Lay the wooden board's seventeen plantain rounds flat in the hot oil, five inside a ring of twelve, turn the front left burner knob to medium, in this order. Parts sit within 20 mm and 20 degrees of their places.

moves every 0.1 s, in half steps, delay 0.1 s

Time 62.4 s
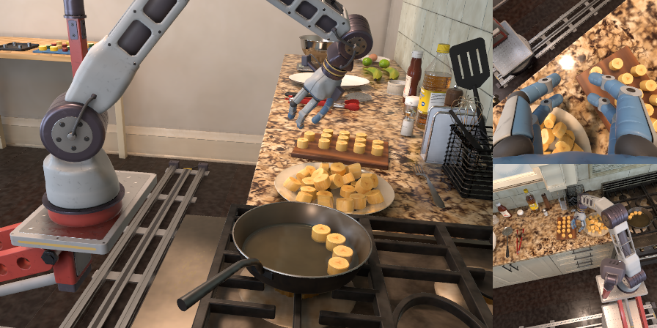C523 R542588539467587537571497570041t518472647i518528646m482528646r482472646e479496494

R508542584499502503500
R504536558
R501526535
R502512514
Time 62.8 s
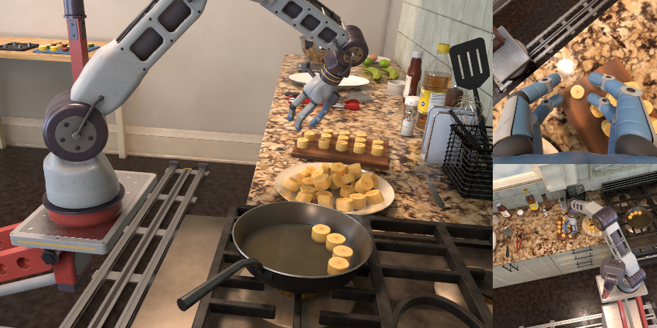C523 R543597557465587536572500569041t518472647i518528646m482528646r482472646e485504504

hold
hold
hold
R497510499
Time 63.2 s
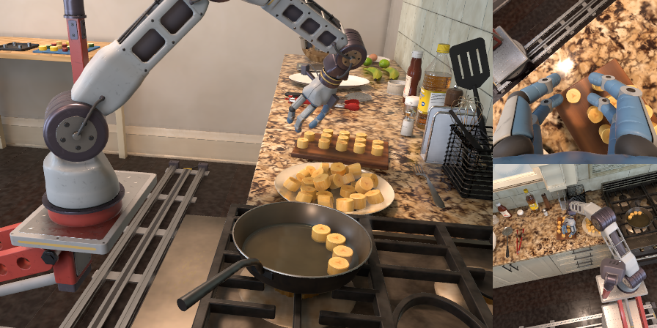C523 R544598558466587536572500569041t518472647i518528646m482528646r482472646e485504505

R497522499
R497538499
R497544499t500502500i500499500m500499500r500501500
R496540499t500505500i500496500m500495500r500504500
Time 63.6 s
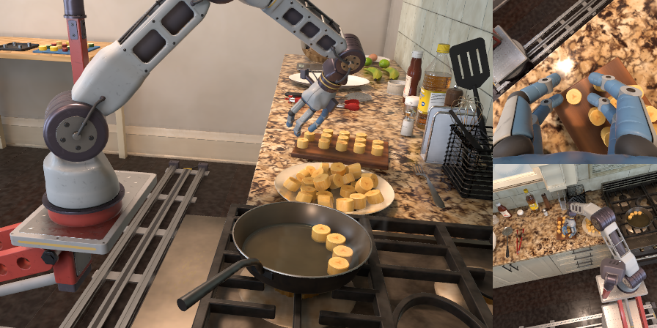C523 R543603558466587537572500569041t518472647i518528646m482528646r482473646e487506505

R498526501t500505500
R500512500t500505500i500496500m500496500r500504500
R500504500i500496500m500496500r500504500
Rt500503499i500496499m500496499
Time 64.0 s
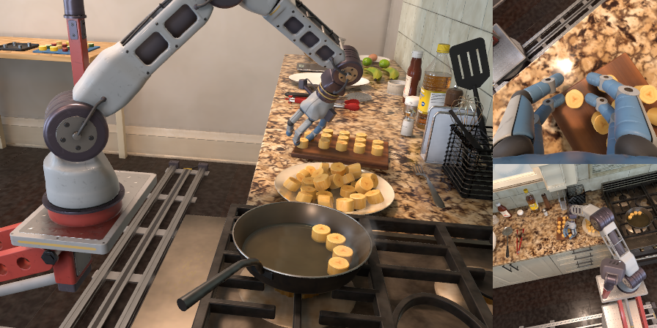C523 R543608558466587537572500569032t518477647i518525646m482524646r482476646e488507506

R500498500t500507498i500489497m500489497r500510497
R500482500t500511496i500484494m500483494r500516494
R500464500i500488496m500485495r500515495
R500452500t500494502i500507503m500501501r500500501
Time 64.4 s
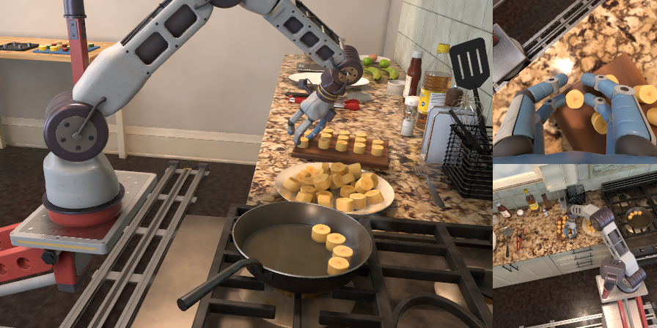C523 R543607558466587537573500569013t518485644i518514643m482521646r482479646e488507505

R500456500
R500472500
R500488500
Rm500499500r500502500
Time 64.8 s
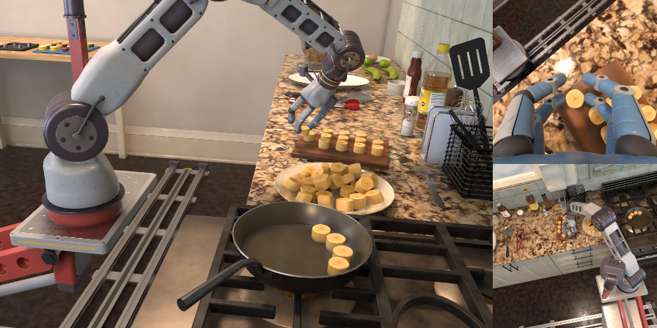C523 R543599558466587536572499569025t518479646i518520646m482522647r482478647e485504504

hold
Rm500498500
R500494494r500503500
R499484484
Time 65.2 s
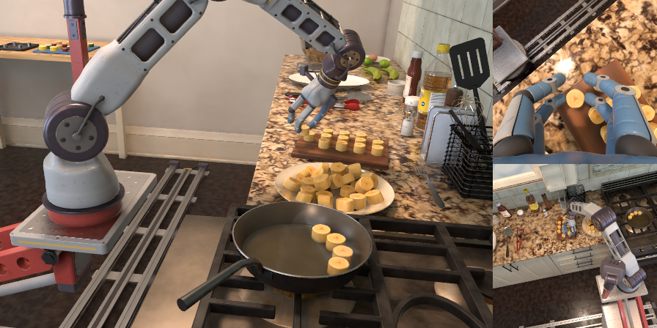C523 R543599558466587537572500569026t518479646i518521646m482522647r482478647e485504504

R494468462500498500500m500497499
R492454435502496499500
R489450411503492497500r500503499
R486458397505488494500m500497499
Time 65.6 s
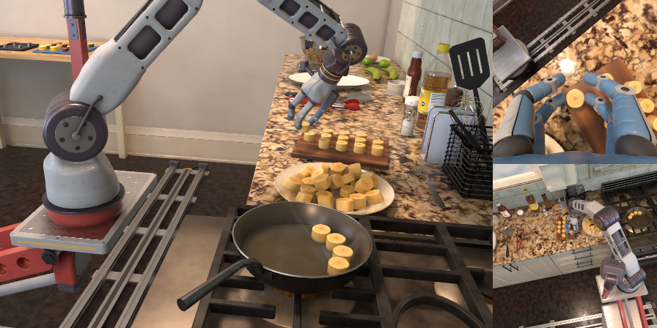C523 R542591548466586537571498570026t518479646i518521646m482522647r482478648e480498498

R485468392506484494500r500503498
R485476387506482494500
R485482385507482496500m500496498
R485482385507482496500
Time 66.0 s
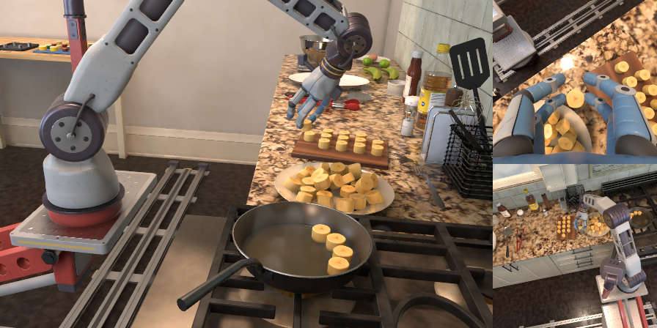C523 R539585526466586537563492577026t518479646i518521646m482522647r482479647e475493487

R485484385509482495500
R485484387508480493500m500496499
R487486387508482493500r500504499
R485486387507482496500
